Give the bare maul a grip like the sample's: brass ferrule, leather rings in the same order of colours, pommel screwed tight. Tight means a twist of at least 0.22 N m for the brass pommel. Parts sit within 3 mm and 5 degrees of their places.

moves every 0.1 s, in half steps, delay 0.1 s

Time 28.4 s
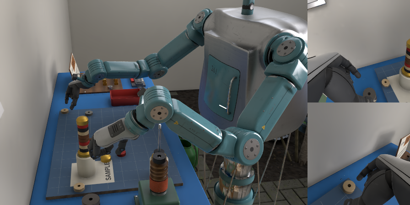C525 R410658584464591478449500586032t516514624i515579625m506543574e504623609 L470625439484591539593500538031t515485624i516422625m506457574e560621442

hold
R500500500
hold
hold
R492518494t500505500i500495500
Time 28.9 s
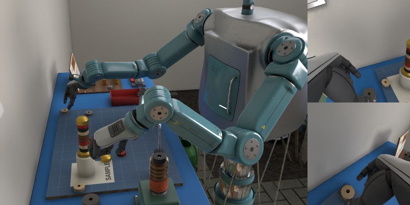C525 R408659586463590480453500588032t516514624i515579625m506543574e503622608 L470625439484591539593500538031t515485624i516422625m506457574e560621442

R482532490503500499500
R485532489t499505500
R492522494t499504500i499496500
R498512499t500504500i500496500
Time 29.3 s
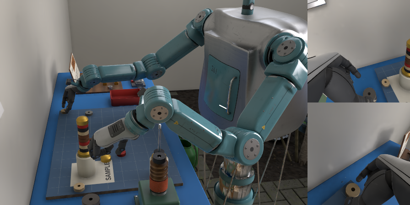C525 R406664584463591481453500588025t515519624i515574625m506543574e502622603 L470625439484591539593500538031t515485624i516422625m506457574e560621442

Rt500504500i500496500
Rt500504500i500495500
R501500498t500504500i500495500
R509490489500492500500t500505500i500495500
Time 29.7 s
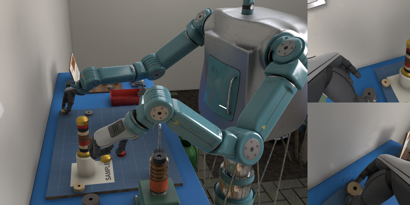C525 R405665584463591481453499588019t515523625i515569625m507543574e502622603 L470625439484591539593500538031t515485624i516422625m506457574e560621442

R522476475500484500500t500502499i500498499
R537466459500474500500t500508498i501492498m500500499e519510536
R550462443500466500500t501514496i502486496m500500497e520510539
R556462435500462500500t501516496i502485496e522510535
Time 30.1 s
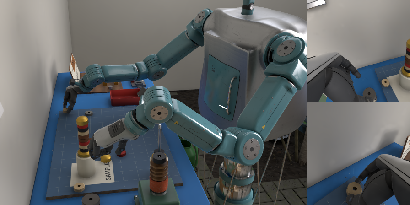C525 R410661579465591477444499583017t515524624i515568625m507543574e504623607 L470625439484591539593500538031t515485624i516422625m506457574e560621442

R558462431498460499500i502485496m500500497e519508528
R559462429498460499500m500500497e515504522
R560464430500460500500m500500497e510502517
R561464428500460500500m500500497
